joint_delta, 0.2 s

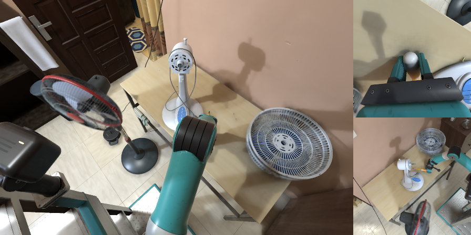R joints -26 48 103 0 26 -8, 657 106 766, 4 2 -100, -55 83 0, 30. Torso joints 604. Camera 359 -86 1589, 31 41 -86, 74 -67 -6

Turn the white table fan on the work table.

R501496510500494499470
